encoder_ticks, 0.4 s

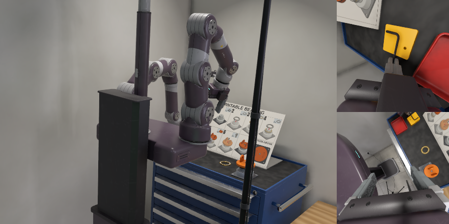R joints -4 -12 6 138 31 49 92, 280 -87 333, 4 39 -92, 95 -30 -8, 94. L joints 9 52 23 94 -7 -20 -87, 540 256 25, 51 4 -86, -86 -7 -51, 4. Torso joints 911. Base. Camera -1048 -1006 701, 73 64 -24, 67 -74 6
2002,1907,2117,3613,2399,2603,3095,94,2151,2642,2312,3122,1968,1815,1054,4,911,0,0,2048

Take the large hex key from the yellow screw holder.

2005,1911,2116,3610,2395,2602,3105,94,2151,2637,2312,3125,1967,1817,1055,0,911,0,0,2048
